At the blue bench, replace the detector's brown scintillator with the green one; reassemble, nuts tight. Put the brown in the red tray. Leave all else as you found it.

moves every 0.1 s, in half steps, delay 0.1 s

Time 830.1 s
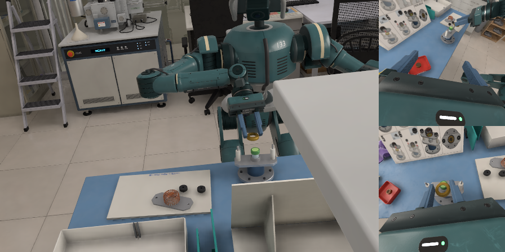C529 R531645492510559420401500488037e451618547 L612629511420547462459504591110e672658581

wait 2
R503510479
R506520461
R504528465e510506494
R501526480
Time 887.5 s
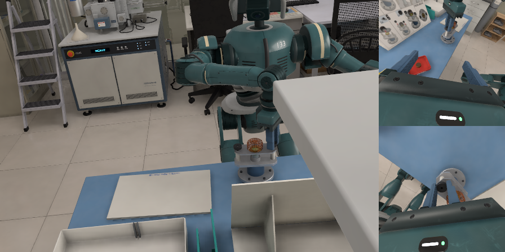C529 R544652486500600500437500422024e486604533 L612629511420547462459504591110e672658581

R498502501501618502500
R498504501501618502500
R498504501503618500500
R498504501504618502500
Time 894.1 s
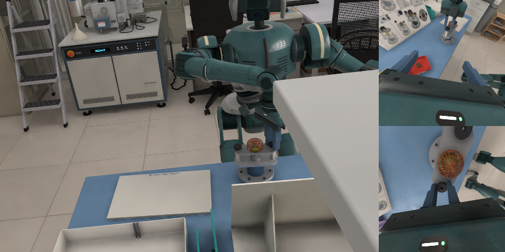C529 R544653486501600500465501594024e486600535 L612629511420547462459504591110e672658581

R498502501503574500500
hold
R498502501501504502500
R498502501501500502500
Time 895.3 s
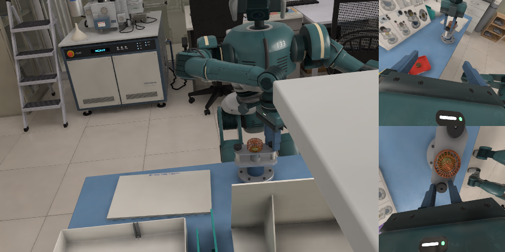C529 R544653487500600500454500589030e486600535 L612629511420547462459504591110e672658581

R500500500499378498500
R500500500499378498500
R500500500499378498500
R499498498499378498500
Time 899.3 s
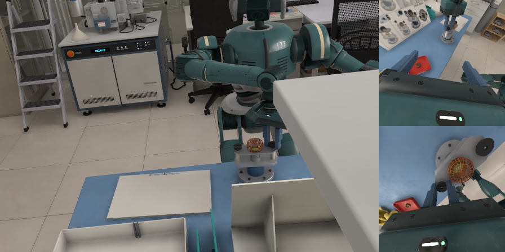C529 R544653487501600500428500569024e486602534 L612629511420547462459504591110e672658581

R498500501503622503500
R498502501503614503500
R498502501501574502500
hold
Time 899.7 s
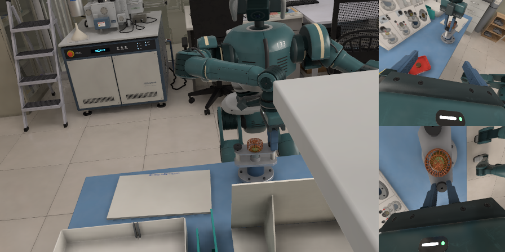C529 R544653486501600500503500600024e486599535 L612629511420547462459504591110e672658581

R498500501501504502500
hold
hold
R498500501500488500515
R498500501500470500506
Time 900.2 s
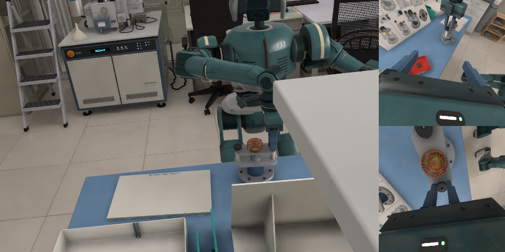C529 R544653486500600500508500600024e486599535 L612629511420547462459504591110e672658581

R500500500500434500500
R500502500500400500500
R500500500499382498500e500506497
R500500500499378498500
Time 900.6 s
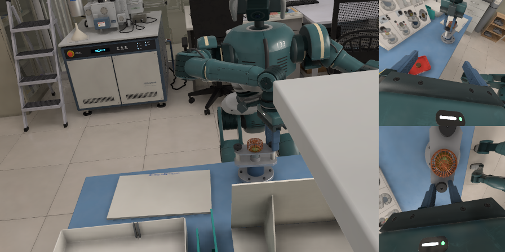C529 R544653487500600500465500594030e486600534 L612629511420547462459504591110e672658581

R500500500499378498500
R500500500499378498500
R500500500499378498500
R500500500499378498500
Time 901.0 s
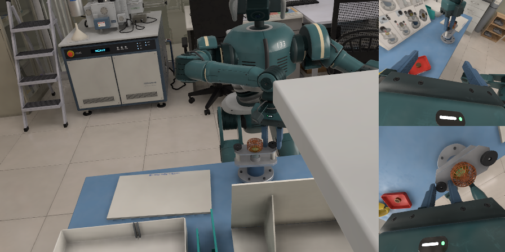C529 R544653487500600500405500532030e486602534 L612629511420547462459504591110e672658581

R500500500499378498500
R500500500499378498500
R500500500499378498500
R500500500499378498500
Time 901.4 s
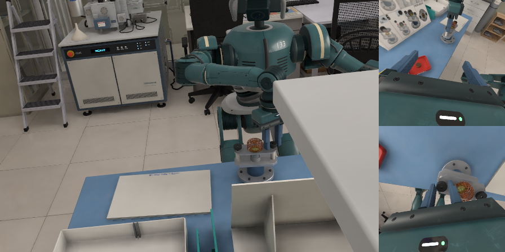C529 R544653487500600500415500447030e486605533 L612629511420547462459504591110e672658581

R500500500499378498500
R500500500499378498500e500502500
R500500500499380498500
R500500500499378498500
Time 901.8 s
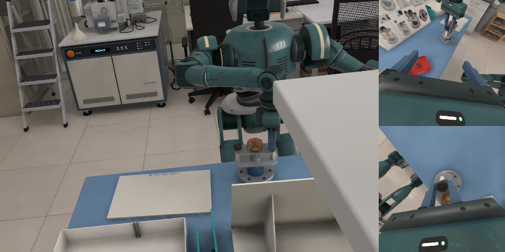C529 R544653487500600500487500401030e486606533 L612629511420547462459504591110e672658581

R500500500499378498500
R500500500499378498500
R500500500499378498500
R500500500499378498500
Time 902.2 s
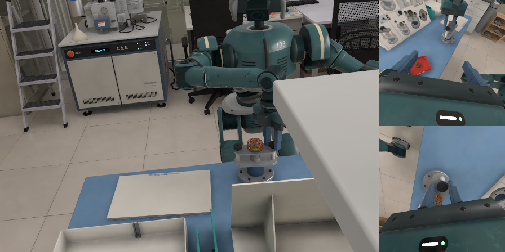C529 R544653487500600500568500427030e485608533 L612629511420547462459504591110e672658581

R500500500499378498500
R500500500499388498491
R500500500500436500500
R500500500500494500500
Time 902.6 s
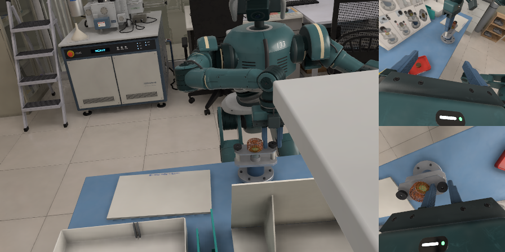C529 R544653487500600500600500504027e485609533 L612629511420547462459504591110e672658581

R499500498501556502500e501490502
R499500498501598502500
R499500498501620502496
R497500500501624502500
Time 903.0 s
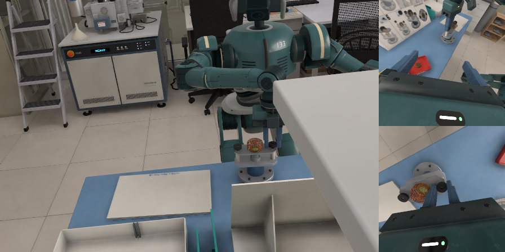C529 R544653487500600500597500476024e486608533 L612629511420547462459504591110e672658581

R497500500501624502500
R497502500503624503500
R497502500503622503500
R497502500503622503500
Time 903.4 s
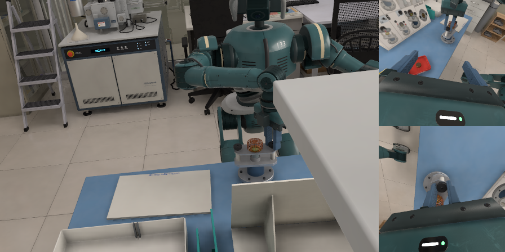C529 R545653487501600500542500409024e485607533 L612629511420547462459504591110e672658581

R497500500503624503500
R498500501503624503500
R498500501501624502500e500486503
R498500501501622502500
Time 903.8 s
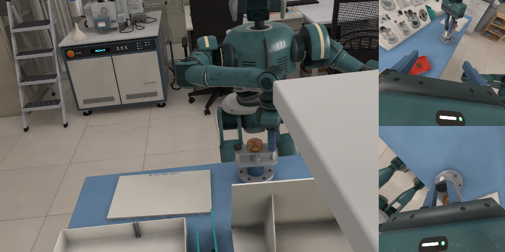C529 R544653487500600500456500410024e486606533 L612629511420547462459504591110e672658581

R498502501503622503500
R498502501503622503500
R498502501501622502500
R498502501501622502500
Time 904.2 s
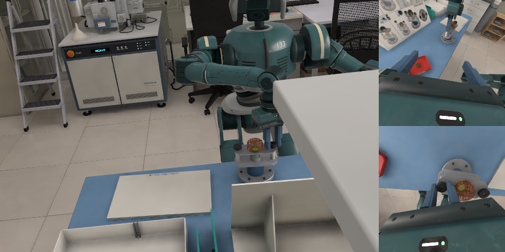C529 R544653486500600500403500477024e486604534 L612629511420547462459504591110e672658581

R498502501501622502500
R498502501503624503500
R498502501504624502500
R498502501504622502500
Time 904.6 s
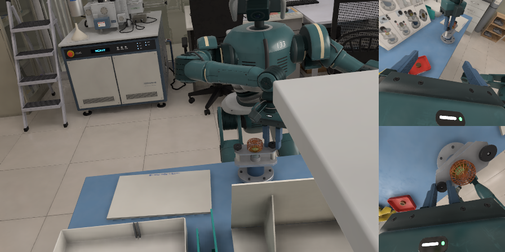C529 R544653486500600500421500561024e486602534 L612629511420547462459504591110e672658581

R498502501501622502500e503484503
R498502501501614502500
R498502501501574502500
hold
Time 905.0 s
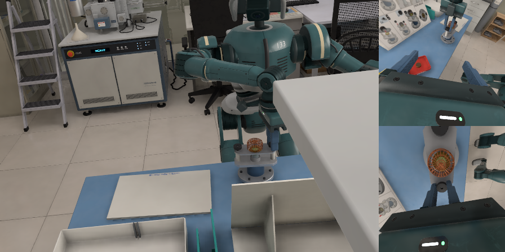C529 R544653486501600500495500600024e486599535 L612629511420547462459504591110e672658581

R498502501501504502500
R500502500501500502500
hold
hold
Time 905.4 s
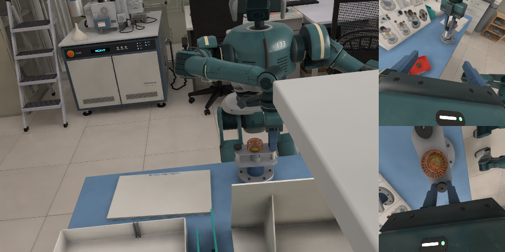C529 R544653487500600500508500600024e486599535 L612629511420547462459504591110e672658581

R500502500500488500515
R498500501500470500506
R500500500499434498500
R501500502499400498500
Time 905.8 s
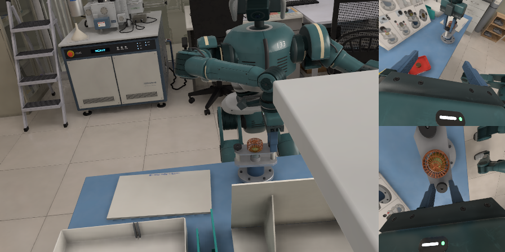C529 R544653487500600500499500600038e486599535 L612629511420547462459504591110e672658581

R500500500499382498500
R500498500499378498500
R500500500499378498500
R500500500499378498500
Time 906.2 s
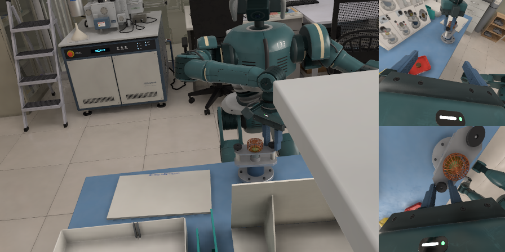C529 R544653487501600500428500569030e486602534 L612629511420547462459504591110e672658581

R500498500499378498500
R499500498499378498500e500502500
R500500500499378498500
R500500500499378498500
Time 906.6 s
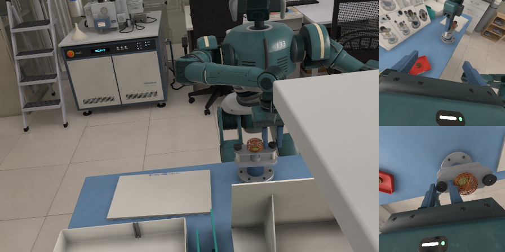C529 R544653487500600501401500488030e486604534 L612629511420547462459504591110e672658581

R500500500499378498500
R499500498499380498500
R500500500497380497500
R500500500499378498500
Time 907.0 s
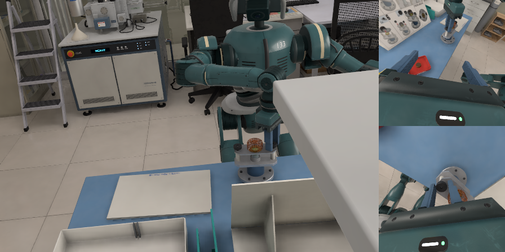C529 R544653487500600501446500416030e486605533 L612629511420547462459504591110e672658581

R500500500499378498500
R501500502499378498500
R500500500499378498500
R500500500499378498500
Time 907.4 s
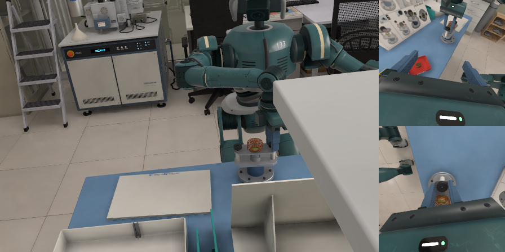C529 R544653487500600500530500405030e485607533 L612629511420547462459504591110e672658581

R500500500499378498500
R500500500499378498500e500498500
R500500500499378498500
R500498500499388498491
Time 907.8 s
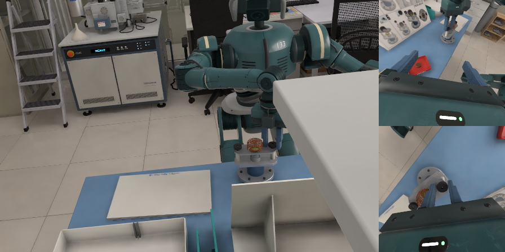C529 R544653487500600500593500463030e485608533 L612629511420547462459504591110e672658581

R500500500500436500500
R500500500500494500500
R499500498501556502500
R499500498501598502500
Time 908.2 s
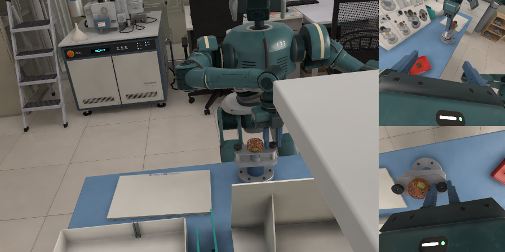C529 R544653487500600500600500509024e485609533 L612629511420547462459504591110e672658581

R499500498500618503496
R497500500500622503500
R497500500501624502500
R497500500501624502500
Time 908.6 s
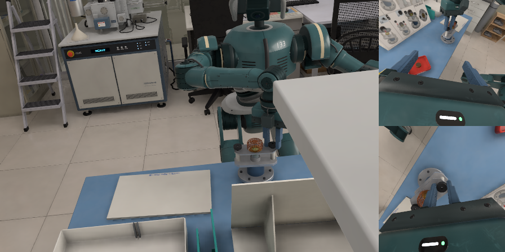C529 R545653487500600500578500437024e485608533 L612629511420547462459504591110e672658581

R497502500503622503500
R497502500503622503500
R497502500501624502500
R497502500501624502500e500486503
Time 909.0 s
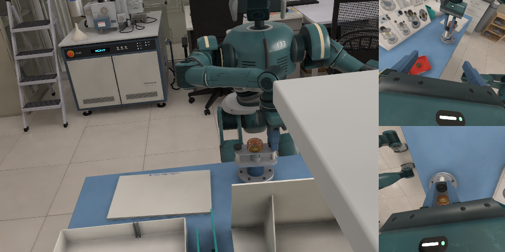C529 R545653487500600500500500400024e486607533 L612629511420547462459504591110e672658581

R498502501503622503500
R498502501503622503500
R498502501503622500500
R498502501501622502500
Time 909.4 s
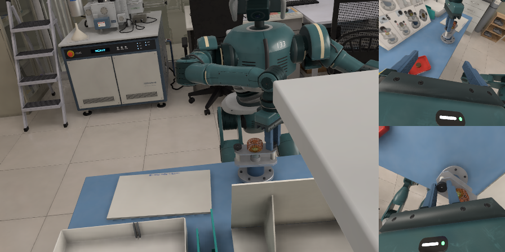C529 R544653486500600500422500437024e486604533 L612629511420547462459504591110e672658581

R498502501501624502500
R498502501503624503500
R498502501504622502500
R498502501503622500500
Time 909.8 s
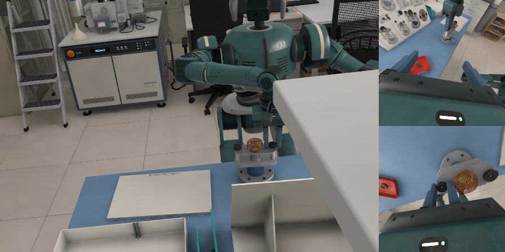C529 R544653486500600500402500521024e486603534 L612629511420547462459504591110e672658581

R498502501501624502500
R498502501503622503500
R500502503503622503500e505484503
R500502503503614503500
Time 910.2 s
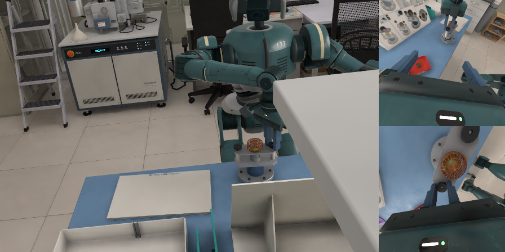C529 R544653486501600500454501589024e486601534 L612629511420547462459504591110e672658581

R500502503501574502500
hold
hold
hold
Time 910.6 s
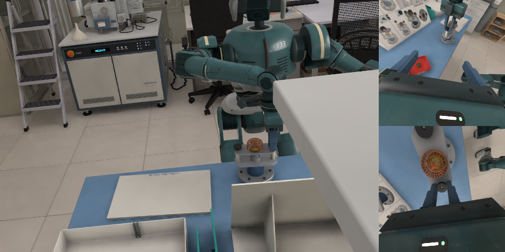C529 R544653487500600499508500600024e486599535 L612629511420547462459504591110e672658581

R500500500500500500500
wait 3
R500500500500488500515
R500500500502470499505
R500502500500432500500
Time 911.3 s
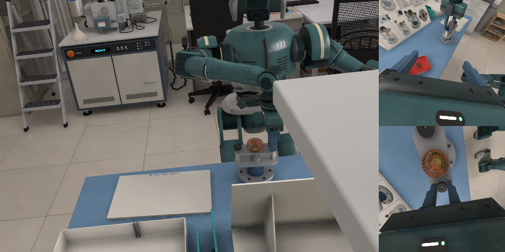C529 R544653487500600500502500600029e486599535 L612629511420547462459504591110e672658581

R500502500500398500500
R500500500499380498500
R500498500499378498500
R498500501499376498500
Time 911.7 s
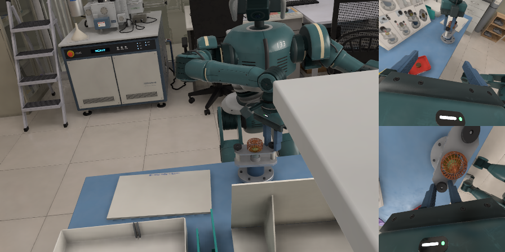C529 R544653487500600500435500576029e486601534 L612629511420547462459504591110e672658581

R500500500499376498500
R500500500499376498500
R500500500499378498500
R500500500499378498500
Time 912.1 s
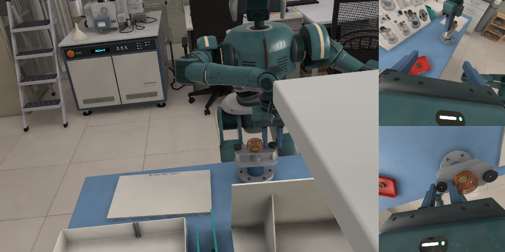C529 R544653487500600501400500497029e486604534 L612629511420547462459504591110e672658581

R500500500499384498487
R500500500499426498500
R500500500499472498500
hold
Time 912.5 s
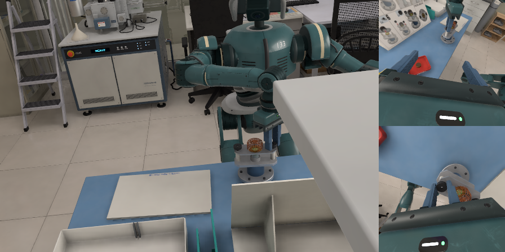C529 R544653487500600500423500437024e486606533 L612629511420547462459504591110e672658581

hold
R500500500500500500492
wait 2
R500500500500528500500e501490502
R500500500501554502500
R500500500501560502500
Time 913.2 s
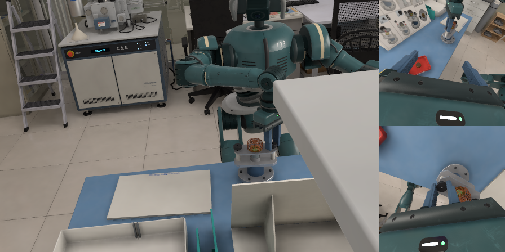C529 R544653487500600500419500442024e485605533 L612629511420547462459504591110e672658581

R500500500501556502500
R500500500500554500500
R499500498500552500500
R499500498501552502500
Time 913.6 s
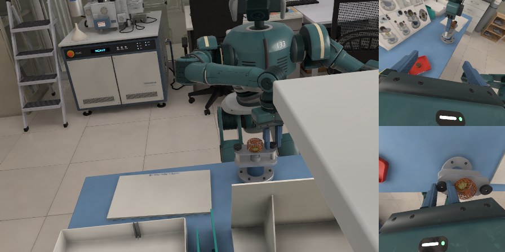C529 R544653487500600500402500480024e486604534 L612629511420547462459504591110e672658581

R499500498501554502500
R499500498500554500500
R499500498500552500500
R499500498501552502500
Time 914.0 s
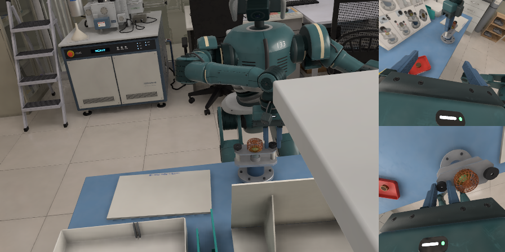C529 R544653487500600500402500518024e486603534 L612629511420547462459504591110e672658581

R499500498501552502500
R497500500501554502500
R497500500501554502500
R497500500501554502500
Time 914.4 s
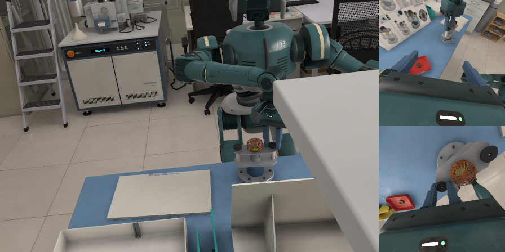C529 R544653487501600500415501553024e486602534 L612629511420547462459504591110e672658581

R497500500501552502500
R497500500501540502500
R497500500501528502500
R500500500500496500500
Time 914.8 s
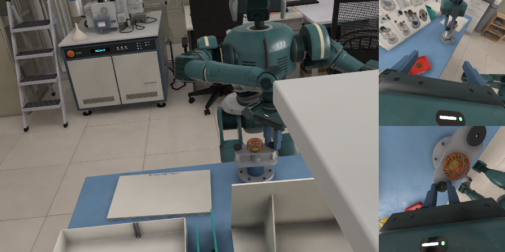C529 R544653487501600500438501578024e486602534 L612629511420547462459504591110e672658581

hold
hold
hold
hold
R501500502500498500515
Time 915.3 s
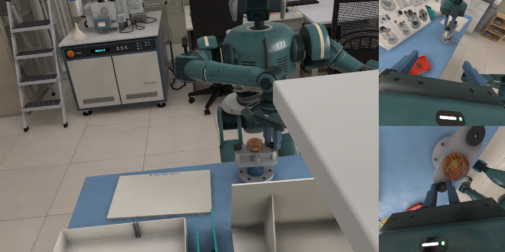C529 R544653487501600500437501578024e486602534 L612629511420547462459504591110e672658581

R501500502500498500506
hold
hold
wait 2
R499498498
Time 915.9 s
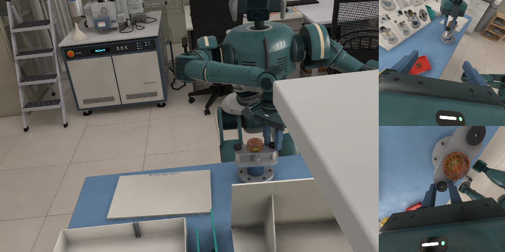C529 R545653487501600500437501577030e486602534 L612629511420547462459504591110e672658581

R499486498
R498472501499498498500
R495458504493492498500
R489450509485482498500
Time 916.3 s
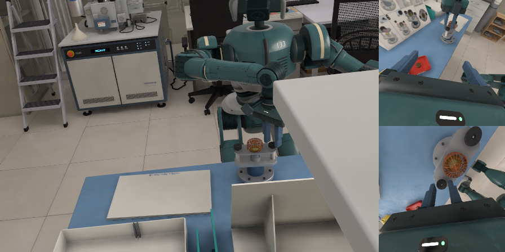C529 R544649487501600499436501577030e486601535 L612629511420547462459504591110e672658581

R479460521468464496500
R469476532454448495540
R462484539445438501540
R460484540440436507540
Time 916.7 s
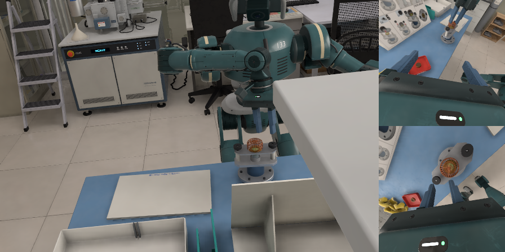C529 R539642492507596474417520552039e472596540 L612629511420547462459504591110e672658581

R462486541438436514540
R460486543435440520540
R462484541436446524540
R466484540440454526540e434514558
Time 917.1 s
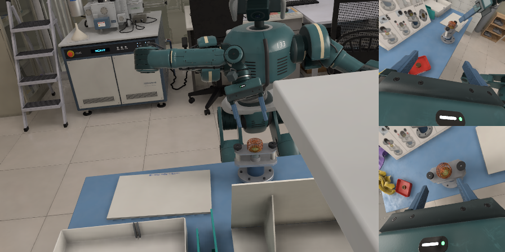C529 R531638500517577438402521499075e451597552 L612629511420547462459504591110e672658581

R474488531453466522500
R482490521468478518500
R491496511482490510500
hold
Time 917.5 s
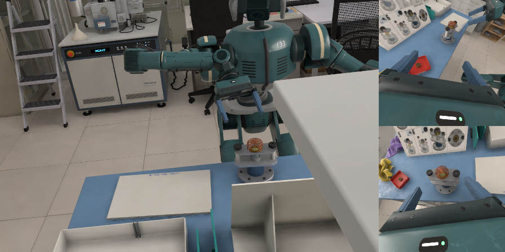C529 R526636506522558422404501474110e440601562 L612629511420547462459504591110e672658581

R498500501498500501500
hold
R500500500
hold
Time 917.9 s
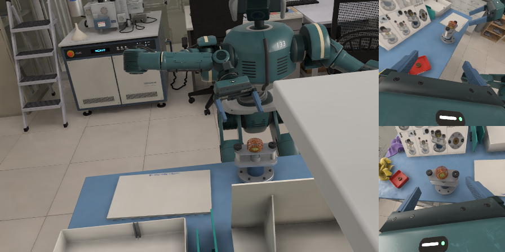C529 R526636507522557421404500473110e439601562 L612629511420547462459504591110e672658581

hold
hold
hold
hold
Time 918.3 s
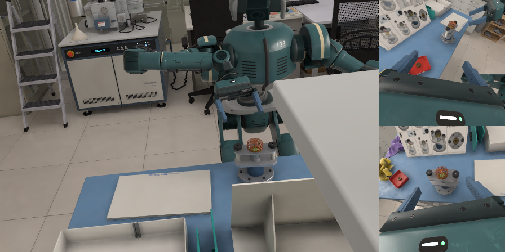C529 R526636506522557421404500473110e440601562 L612629511420547462459504591110e672658581

hold
hold
hold
hold
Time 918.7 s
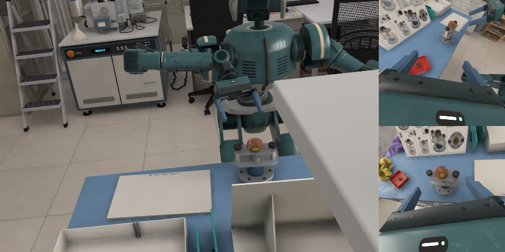C529 R526636506522557421404500473110e440601562 L612629511420547462459504591110e672658581

done
